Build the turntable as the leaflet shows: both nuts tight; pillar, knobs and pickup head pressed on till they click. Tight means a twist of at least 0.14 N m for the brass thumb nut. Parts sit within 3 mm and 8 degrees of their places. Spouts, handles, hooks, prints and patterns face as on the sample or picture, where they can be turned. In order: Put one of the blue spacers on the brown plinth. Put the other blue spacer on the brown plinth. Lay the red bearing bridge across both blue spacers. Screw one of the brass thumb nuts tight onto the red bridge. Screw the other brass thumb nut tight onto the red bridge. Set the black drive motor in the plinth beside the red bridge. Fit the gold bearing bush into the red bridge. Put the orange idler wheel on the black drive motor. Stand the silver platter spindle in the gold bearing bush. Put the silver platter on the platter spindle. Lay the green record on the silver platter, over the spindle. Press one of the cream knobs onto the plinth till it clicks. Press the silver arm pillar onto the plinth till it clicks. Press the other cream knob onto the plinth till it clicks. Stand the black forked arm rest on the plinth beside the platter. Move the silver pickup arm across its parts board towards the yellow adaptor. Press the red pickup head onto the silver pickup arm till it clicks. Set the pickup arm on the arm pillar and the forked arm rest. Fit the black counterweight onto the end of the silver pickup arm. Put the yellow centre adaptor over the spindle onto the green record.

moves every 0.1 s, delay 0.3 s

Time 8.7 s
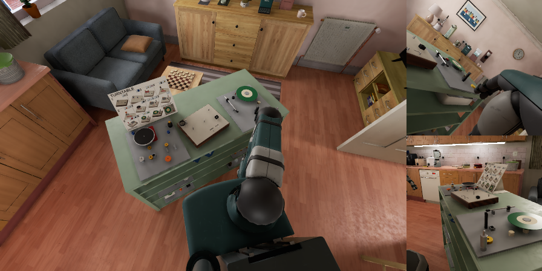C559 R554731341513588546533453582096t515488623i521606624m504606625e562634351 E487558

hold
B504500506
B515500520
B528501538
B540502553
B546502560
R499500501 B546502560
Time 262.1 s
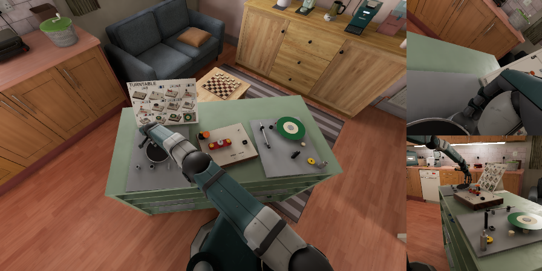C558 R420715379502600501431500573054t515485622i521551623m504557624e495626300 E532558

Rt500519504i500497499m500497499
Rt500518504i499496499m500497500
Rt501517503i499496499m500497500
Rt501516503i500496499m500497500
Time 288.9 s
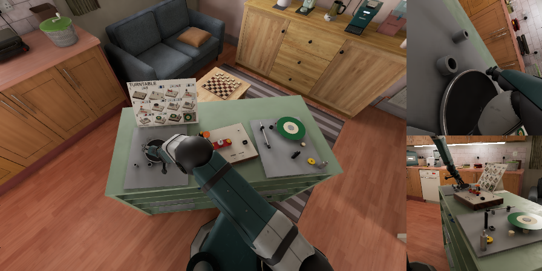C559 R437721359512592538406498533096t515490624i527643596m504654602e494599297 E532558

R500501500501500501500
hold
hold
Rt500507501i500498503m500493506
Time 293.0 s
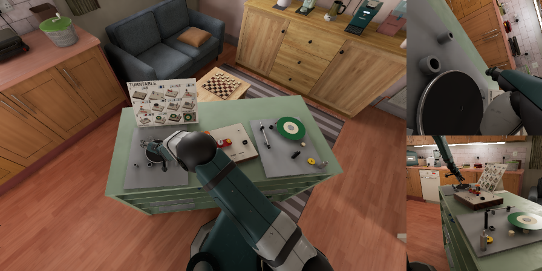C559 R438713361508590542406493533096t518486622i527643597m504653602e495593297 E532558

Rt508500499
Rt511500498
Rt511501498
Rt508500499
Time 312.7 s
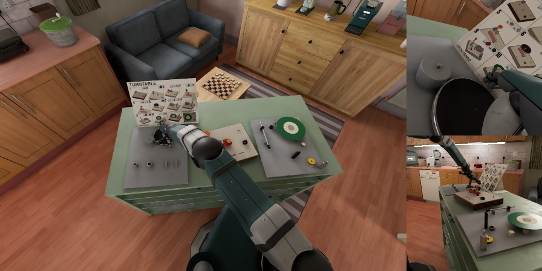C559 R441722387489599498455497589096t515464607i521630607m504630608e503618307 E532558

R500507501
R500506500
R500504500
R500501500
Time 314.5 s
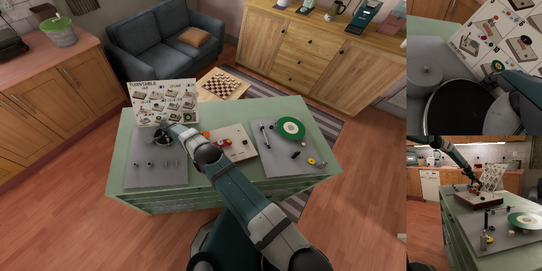C559 R440725390486599496459498591096t515465608i521622614m504623616e504626307 E532558

hold
Ri500499501m499496501
Rt500503502i500496502m499495501
Rt500507505i500493503m499493502
Rt500510507i500492504m499491503
R500503497t500505504i500496502m499492503
Rt500501500i500498501m500494502
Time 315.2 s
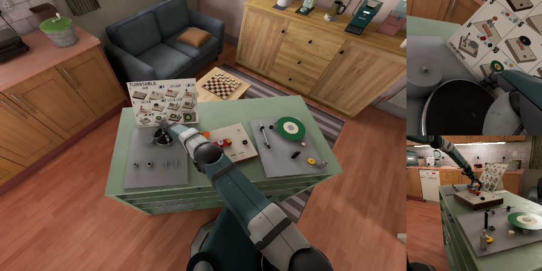C558 R440724391486599496459498591096t515467609i521621614m505622617e504625307 E532558

Rt500500499
hold
Rt500502502
hold
hold
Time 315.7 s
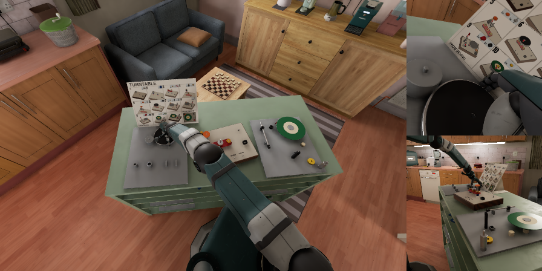C558 R440724391486599496459498591096t515468610i521620615m505621617e504625307 E532558

Rt500502501
R500503497500500500500
R500502497501499500500
R500499497503499501500
R500497497506498503500
R500495497509498504500
R501493497511497505500i500499501m501497501
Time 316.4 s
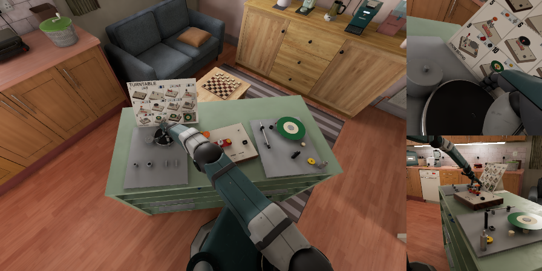C559 R440724390486599498459496591096t515467609i521619615m504619618e504623307 E532558

R501493497511497504500t500503502m500498501
R502494497510498504500
R502494497509498504500m500499501
R501496497506499502500t500502502i500499501m500499501
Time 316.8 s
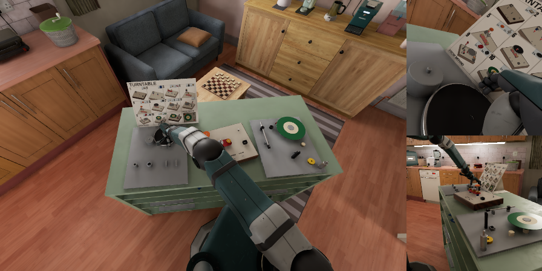C559 R440722389480598510456482588096t515469610i521618616m505616619e503616307 E532558

Rt500502502i500498501m500498501
R500500500t500499501i500498502m500496503
R500500500500500500500t500501501i500497502
Rt500503502i500498502m500496503
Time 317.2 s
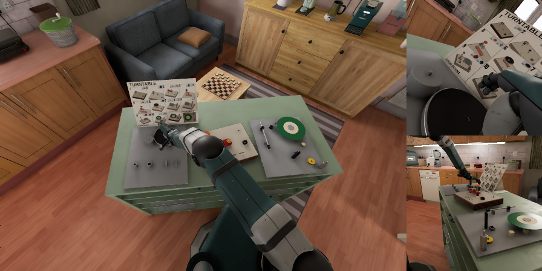C559 R440719389476595520455471585096t516471612i521617617m504615620e503613307 E532558

Rt500505503i500496503m500495503
Rt500505503m500495502
Rt500499500i500495503m500495502
Rt500498498i500494503m500495500
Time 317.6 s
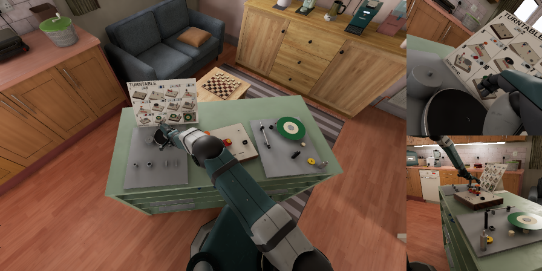C559 R440720389476595520455471585096t515474615i521614619m504610623e503613307 E532558

Ri500494503m500495500
Ri500495503m500495500
Ri500496502m500494500
Ri500496501m500494500
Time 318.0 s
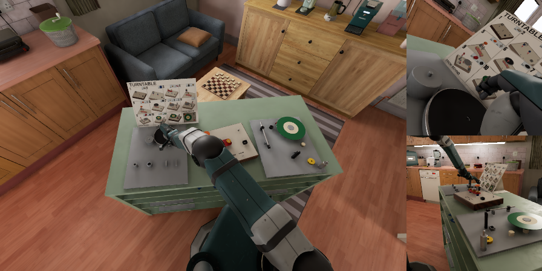C559 R440719389476595520455471585096t515474615i521608623m504604625e503613307 E532558

Ri500495501m500495500
Ri500495500m500494500
R500499501i500494500m500495500
R500499502i500495500m500495500
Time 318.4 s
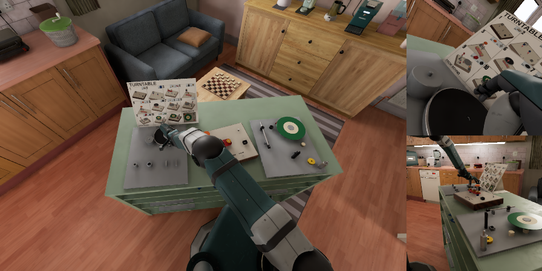C559 R440720389476595520455471585096t515474614i521602625m504597625e503613307 E532558

R499499503i500495500m500495500
R499499504i500495500m500495500
Ri500495500m500495500
R500500501i500495500m500495500
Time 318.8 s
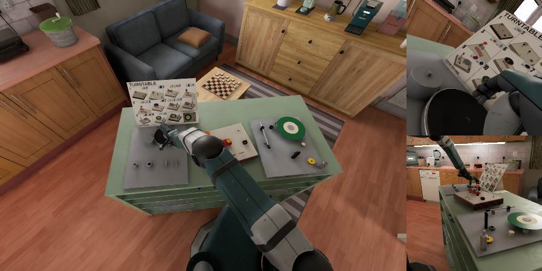C559 R440719389476595520455471585096t515474614i521595625m505591625e503614307 E532558

Ri500495500m500495500
Ri500495500m500495500
Ri500495500m499495500
Ri500495500m499495500
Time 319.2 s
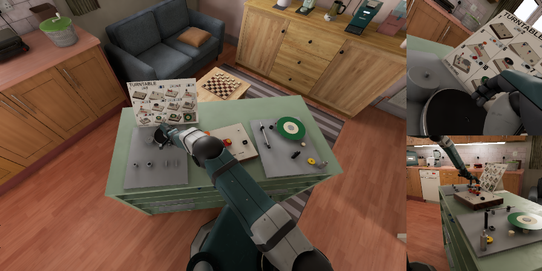C559 R440719390476595520455471585096t515474614i521589625m505584625e503615307 E532558

Ri500495500m500495500
Rt500502502i500501501m500504501
R500502500498500498500t498507505i501533494m500537496
R499504501495499495500t500498500i501544485m500545489
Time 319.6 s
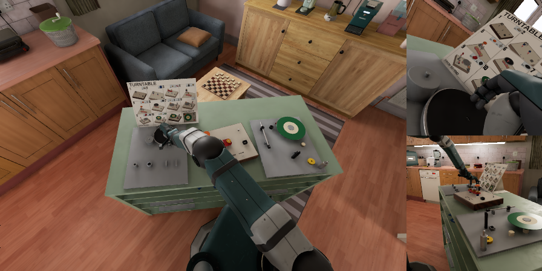C559 R440719390476595520455471585092t515474614i521583625m504578625e503615307 E532558

R498506502493498493500t498488489i500540481m500540484
R498508503492498491500t500486485
R499508503492498491500t500489489i500508493m500511491
R499506502492498492500t503487489
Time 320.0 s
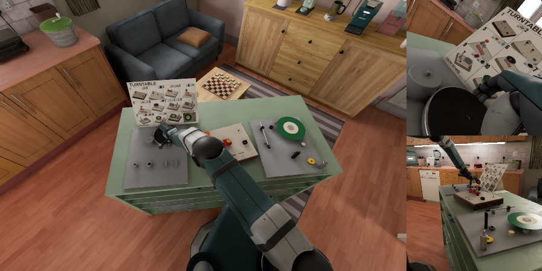C558 R440720390481597515453478585096t515475616i521617617m504614620e503617307 E532558

R499505502493498493500t507494495m500503498
R499505502495498494500
R500504501497499497500
R500503500
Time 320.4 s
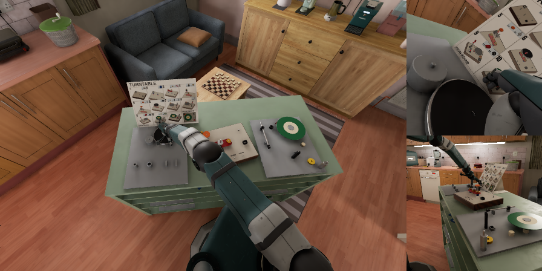C559 R440724391493600502449494586096t513464606i521630607m504630608e503626306 E532558

R500501500500500500500
R500500500
hold
hold
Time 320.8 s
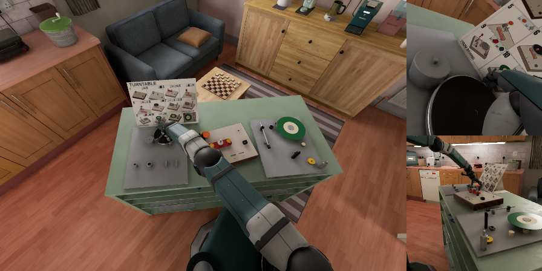C559 R440726391497600498447500585096t515463606i521630607m504630608e504631306 E532558

Rt500502502i500498502m500498502
Rt500505505i500495504m500495504
Rm500495505
Rt500504504i500495504m500495504
Rt500503503i500496504m500495504
Rt500498498i500501499m500494504
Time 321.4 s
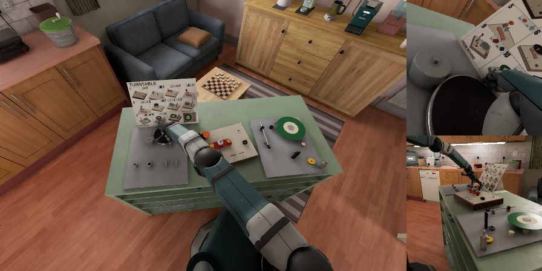C559 R440726391497600498447500585096t515466609i521627610m504627611e504631306 E532558

Rt500499498i500499500m500499500
Rt500504502i500496502m500497500
Rt500510506i500492504m500495501
Rt500512507i500491505m500494502
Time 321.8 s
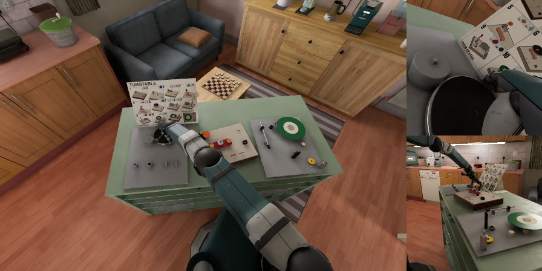C559 R439725391497600499447499585096t515467609i521625611m504625614e504631306 E532558

Rt500506504i500495503m500496502
Rt500501500i500498501m500498501
hold
hold
hold
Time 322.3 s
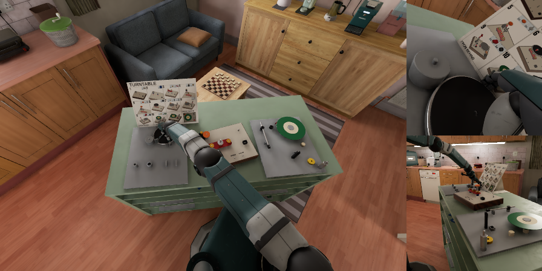C558 R439725391497600498447500585096t515469611i521623612m504624614e504631306 E532558

hold
R500500500500500500500
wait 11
Rt500501501i500499501m500499501
Rt500499500i500500501m500500501
Rt500498498i500502498m500502498
Rt500497497i500504496m500504496
hold
R500499500
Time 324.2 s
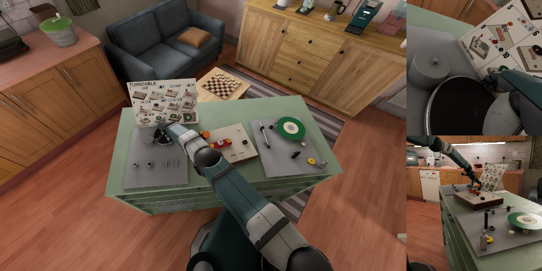C559 R440725391497600499447499585096t515468610i521624612m504624614e504630306 E532558

Rt500499499i500502499m500503498
Rt500499499i500502499m500503498
Rt500498499
hold
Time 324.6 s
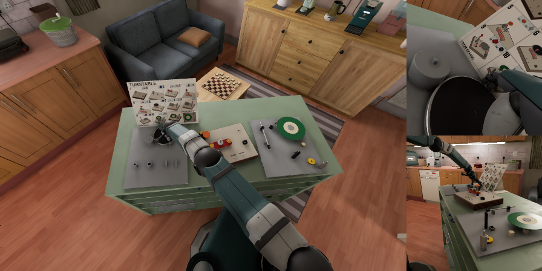C559 R440725391497600498447500585096t515465607i522628608m504629610e504630306 E532558

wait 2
Rt500504504i500495504m500495504
hold
Rt500504504i500495504m500495504
Rt500504503i500496504m500495504
Rt500501501i500496504m500495504
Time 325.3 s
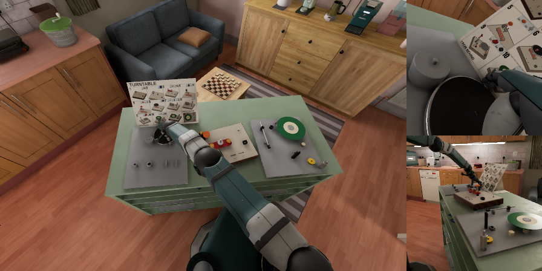C559 R440725391497600498447500585096t515466609i521626610m504627611e504630306 E532558

Rt500498498i500497502m500495504
Rt500501500m500499500
R501501499500500500500t500508504i499493503m500497500
Rt501514508i499490504m500495500
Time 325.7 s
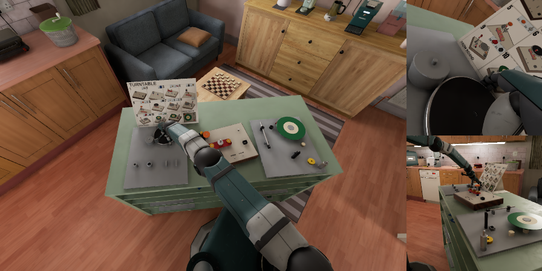C559 R439725391497600499447499585096t515468611i521623614m504623615e504630306 E532558

Rt500511506i499491504m500496501
Rt500509505
Rt500508505i500492504
R500502500
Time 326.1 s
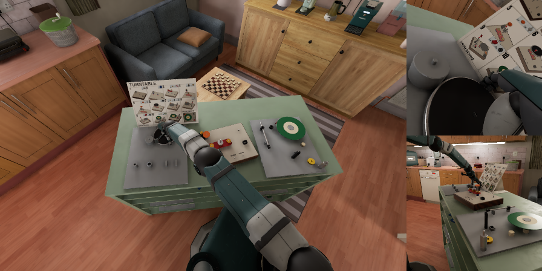C559 R440725391497600498447500585096t515470612i521621614m504621615e504630306 E532558

Rm500496502
hold
R500503500
hold
hold
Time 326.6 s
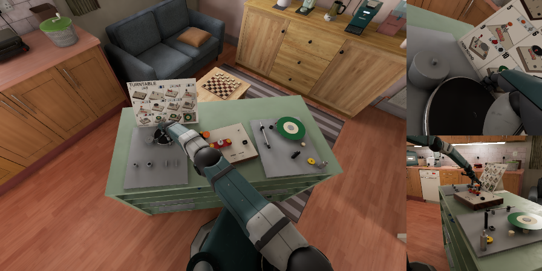C558 R439725391497600499447499585096t515471613i521621614m504621615e504630306 E532558

Rt499507503i500490504m500495501
hold
R501504499
Rt498504502i500487506m500492503
R500503500
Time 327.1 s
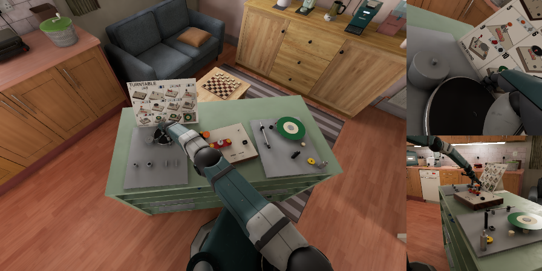C558 R439725391497600499447499585096t516473614i521622613m504623614e504630306 E532558

Rt498504502i500485507m500490504
Rt498507503
hold
hold
hold
